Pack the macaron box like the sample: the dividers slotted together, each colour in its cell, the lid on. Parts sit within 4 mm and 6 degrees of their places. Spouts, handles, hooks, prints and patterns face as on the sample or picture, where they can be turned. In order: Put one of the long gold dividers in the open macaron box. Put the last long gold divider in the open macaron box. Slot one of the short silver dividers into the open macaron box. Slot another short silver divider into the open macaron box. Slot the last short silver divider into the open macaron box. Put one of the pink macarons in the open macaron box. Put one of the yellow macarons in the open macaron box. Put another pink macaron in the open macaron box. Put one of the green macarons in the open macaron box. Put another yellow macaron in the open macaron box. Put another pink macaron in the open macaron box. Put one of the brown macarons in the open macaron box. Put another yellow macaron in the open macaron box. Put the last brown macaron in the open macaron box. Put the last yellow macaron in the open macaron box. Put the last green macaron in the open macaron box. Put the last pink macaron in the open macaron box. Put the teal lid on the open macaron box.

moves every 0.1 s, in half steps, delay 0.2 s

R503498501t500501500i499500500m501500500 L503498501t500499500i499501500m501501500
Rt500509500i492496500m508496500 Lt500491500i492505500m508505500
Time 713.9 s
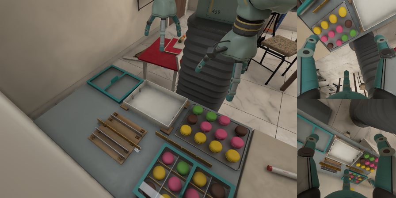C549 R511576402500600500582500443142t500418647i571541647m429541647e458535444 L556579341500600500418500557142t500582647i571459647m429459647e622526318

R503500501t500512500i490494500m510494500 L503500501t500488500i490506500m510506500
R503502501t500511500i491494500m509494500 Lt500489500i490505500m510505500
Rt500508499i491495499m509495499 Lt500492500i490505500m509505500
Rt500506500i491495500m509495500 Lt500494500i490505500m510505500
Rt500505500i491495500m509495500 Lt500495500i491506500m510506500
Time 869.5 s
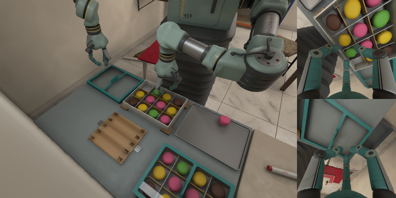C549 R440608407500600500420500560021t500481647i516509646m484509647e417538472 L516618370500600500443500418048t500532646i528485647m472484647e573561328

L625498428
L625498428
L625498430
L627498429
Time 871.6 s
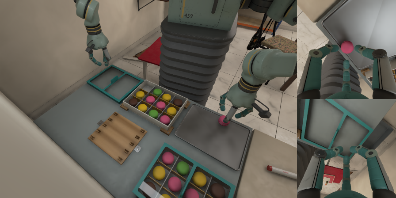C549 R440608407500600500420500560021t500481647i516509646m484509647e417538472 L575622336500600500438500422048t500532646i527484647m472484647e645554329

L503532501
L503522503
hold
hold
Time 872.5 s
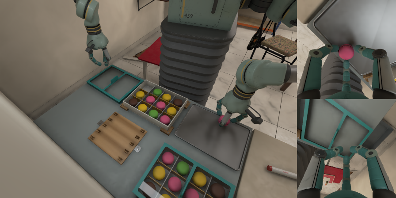C549 R440608407500600500420500560021t500481647i516509646m484509647e417538472 L575630336500600500436500423047t500531646i527485647m473484647e643558329

Lt500500501i499501500m505503500
Lt500497499i496503498m504502498
Li495503498m504502498
L502488499
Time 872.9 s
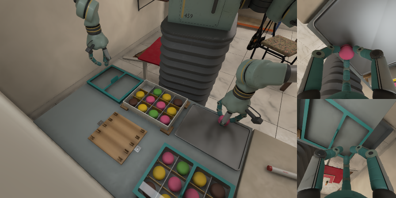C549 R440608407500600500420500560021t500481647i516509646m484509647e417538472 L574630336500600500436500423039t500527647i523486647m476486647e643558329

L503472501
L497444503
L489424511
L462424525502502499500
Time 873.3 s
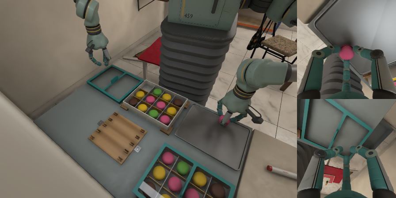C549 R440608407500600500420500560021t500481647i516509646m484509647e417538472 L574629336500600500436500423038t500527647i523487647m476487647e643557329

L436440541503504501500
L410466557503508501500
L395484567503508501500
L388494572504508500500
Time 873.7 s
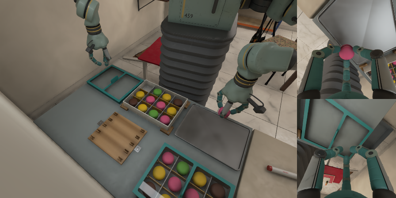C549 R440608407500600500420500560021t500481647i516509646m484509647e417538472 L568616340500600501435500424038t500527647i523487647m476487647e634552324

L388498572504506500500
L389498574504506500500
L389498574503506501500
L389498574503508503500
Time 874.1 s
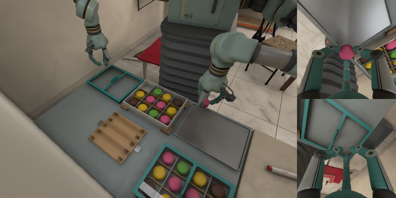C549 R440608407500600500420500560021t500481647i516509646m484509647e417538472 L551615350500600502432502427038t500527647i523487647m476487647e615555321

L390498571503508503500
L389498569503508503500
L389496569503506501500
L390496571503506501500
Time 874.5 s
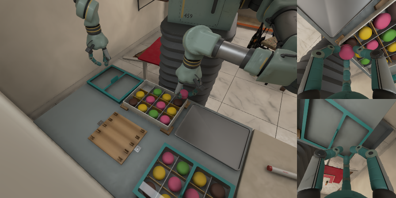C549 R440608407500600500420500560021t500481647i516509646m484509647e417538472 L529615363499600504428503430038t500527647i523487647m476487647e585558323

L390496571503506503500
L392500570503508503500
L397504566503508503500
L416522555
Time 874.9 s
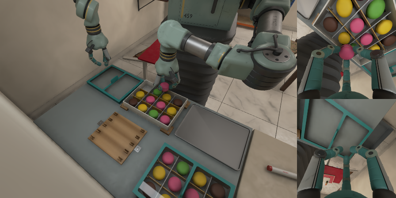C549 R440608407500600500420500560021t500481647i516509646m484509647e417538472 L509615375499600506426504433038t500527647i523487647m476487647e564559331

L440540539e447534546
L470552522501502502500e473542531
L489548511e492544520
L501534502e501526508
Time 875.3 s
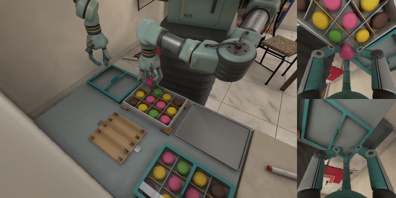C549 R440608407500600500420500560021t500481647i516509646m484509647e417538472 L495620384499600507424504435038t500527647i523487647m476487647e553563339

L503520501
hold
Li497502499m502502499
Lt500499500i499501500m501501500
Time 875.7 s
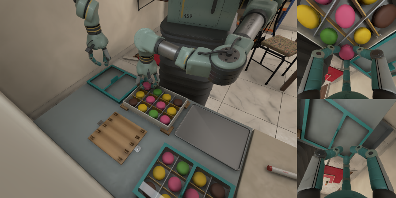C549 R440608407500600500420500560021t500481647i516509646m484509647e417538472 L494626384499600508423504436038t500527647i523487647m476487647e553566340

Lt500501500i501500500m499500500
Lt500503500i502499500m498499500
Lt500503500i503499500m498498500
Li502499500
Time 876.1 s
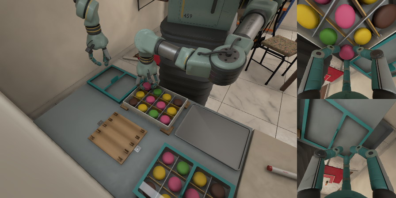C549 R440608407500600500420500560021t500481647i516509646m484509647e417538472 L494626384498600508423504436039t500527647i523486647m476487647e553566340

Lm498499500
Li501499500m498499500
Li501499500
Lm497499500
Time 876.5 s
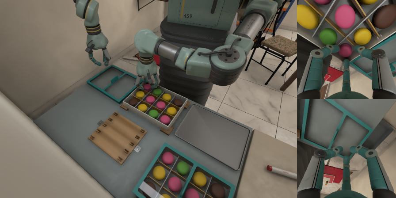C549 R440608407500600500420500560021t500481647i516509646m484509647e417538472 L494626384499600508423504436044t500530647i526485647m474485646e553566340

Li502499500
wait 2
L501486504m497500501
L500476506
L491472521498506505500
L481478535498512511500m501500500
L471488549497520516500
L466496553496522518500
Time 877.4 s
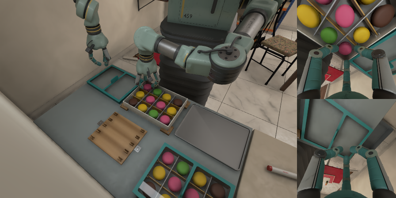C549 R440608407500600500420500560021t500481647i516509646m484509647e417538472 L493624385498600507423503436046t500530647i527485647m472485647e552564340

L476508543497516514500
L486520526499510509500i499500500
L497522510
L501516502
